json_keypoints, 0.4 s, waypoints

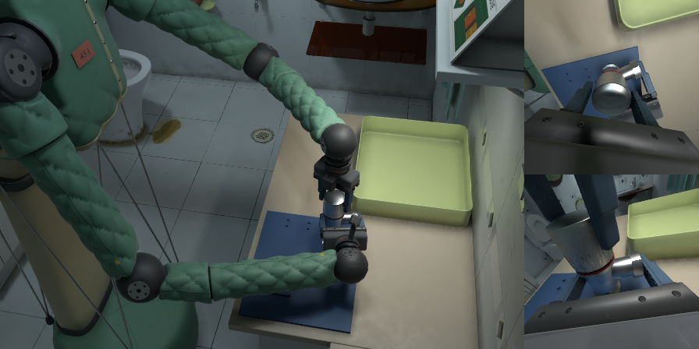R 770 3 847, -20 95 -24, 98 21 -1, 89. L 752 -1 915, 1 0 -100, 90 -44 0, 66. Camera 821 -1106 2050, -17 71 -69, 98 20 -3
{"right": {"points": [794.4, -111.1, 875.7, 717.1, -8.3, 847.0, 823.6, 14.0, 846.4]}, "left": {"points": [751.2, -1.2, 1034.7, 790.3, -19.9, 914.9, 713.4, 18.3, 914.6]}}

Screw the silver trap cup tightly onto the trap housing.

{"right": {"points": [794.3, -111.2, 875.0, 721.9, -7.4, 846.4, 818.6, 12.9, 845.8]}, "left": {"points": [751.2, -1.9, 1035.5, 785.9, -14.3, 915.6, 717.9, 12.0, 915.3]}}
